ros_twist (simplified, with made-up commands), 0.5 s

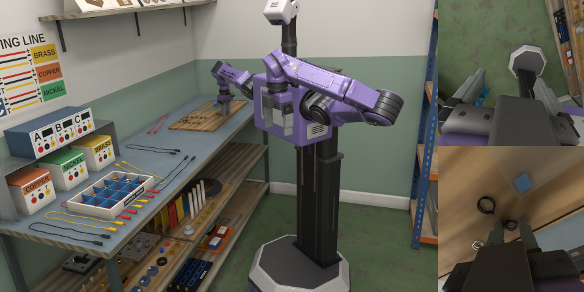R -66 -808 24, 0 0 -100, -96 -28 0, 32. L 317 281 302, 0 0 -100, 0 -100 0, 94. Base. Camera 1002 1223 714, -41 -83 -37, -88 47 -8

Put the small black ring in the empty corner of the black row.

right_twist: {linear: {x: 0.000, y: 0.000, z: 0.030}, angular: {x: 0.00, y: 0.00, z: 0.00}}
right_gripper: {position: 0.000}
left_twist: {linear: {x: 0.000, y: 0.000, z: 0.000}, angular: {x: 0.00, y: 0.00, z: 0.00}}
left_gripper: {position: 0.094}
cmd_vel: {linear: {x: 0.000, y: 0.000}, angular: {z: 0.000}}
